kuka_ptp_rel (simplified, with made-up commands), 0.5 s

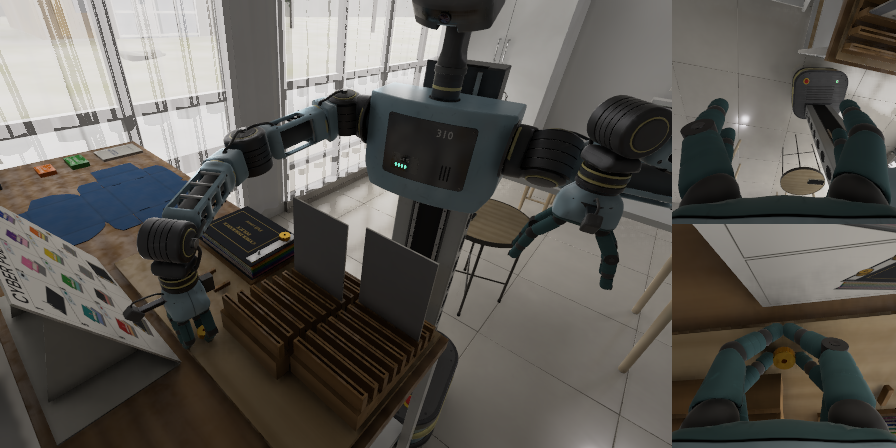R joints 78 26 -82 51 -100 85 -49, 611 -226 28, 0 0 -100, -27 -96 0, 0, tips 18 -7 131, 19 6 131, -19 19 131, -19 -19 131. L joints 128 92 -96 142 -65 110 -36, 273 299 233, 0 0 -100, 0 -100 0, 112, tips 19 66 131, 19 -66 131, -19 -66 131, -19 66 131. Torso joints 640. Base. Camera 854 209 576, -72 -42 -55, -53 85 5

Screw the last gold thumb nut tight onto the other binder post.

R: GRIP(32.7)
R: SET_thumb({thumb_x 0.0, thumb_y -17.7, thumb_z 0.7})
R: SET_index({index_x 0.0, index_y 20.7, index_z 1.5})
R: SET_middle({middle_x 0.0, middle_y 8.0, middle_z 1.2})
R: SET_ring({ring_x 0.0, ring_y -8.2, ring_z 1.3})
